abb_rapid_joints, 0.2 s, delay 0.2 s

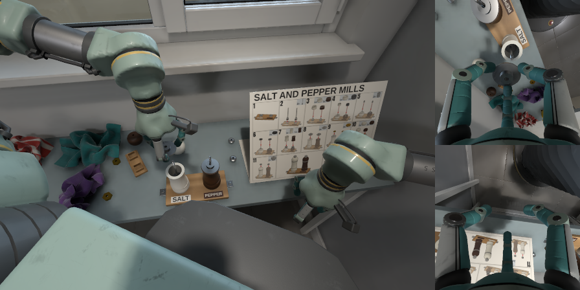R joints 80 35 -95 128 -137 105 143, 365 -122 88, 0 0 -100, -15 99 0, 63, tips 0 -40 147, 34 20 147, -34 20 146. L joints 122 59 -124 139 -109 89 -104, 332 267 198, 0 0 -100, -89 -47 0, 46, tips 0 29 147, 27 -16 147, -28 -16 146. Torso joints 364. Base. Head 21 52. Camera 95 28 611, 57 22 -79, 37 -93 0
T_ROB_R: MoveAbsJ [79.9,34.9,-95.3,128.3,-136.7,104.7,142.5], vmax, fine, tool0;
T_ROB_R: g_MoveTo 63.2;
T_ROB_R: Set_thumb [0.0,-39.6,146.8];
T_ROB_R: Set_index [34.3,20.0,146.9];
T_ROB_R: Set_middle [-34.2,19.7,146.5];
T_ROB_L: MoveAbsJ [122.4,58.8,-123.8,139.0,-109.3,88.9,-104.0], vmax, fine, tool0;
T_ROB_L: g_MoveTo 45.6;
T_ROB_L: Set_thumb [0.0,28.9,146.5];
T_ROB_L: Set_index [27.2,-16.5,146.6];
T_ROB_L: Set_middle [-27.6,-15.6,146.3];
Set_torso [363.6];
Set_base [0.0,0.0,0.0];
Set_head [21.5,52.1];

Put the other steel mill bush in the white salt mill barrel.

T_ROB_R: Set_thumb [0.0,-40.2,146.8];
T_ROB_R: Set_index [34.2,19.9,147.0];
T_ROB_R: Set_middle [-34.3,19.9,146.4];
T_ROB_L: MoveAbsJ [118.1,55.8,-122.8,142.2,-112.6,86.3,-96.0], vmax, fine, tool0;
T_ROB_L: g_MoveTo 30.5;
T_ROB_L: Set_thumb [0.0,19.5,143.5];
T_ROB_L: Set_index [14.2,-8.6,142.0];
T_ROB_L: Set_middle [-14.9,-8.3,141.7];
Set_base [0.0,-0.1,0.0];
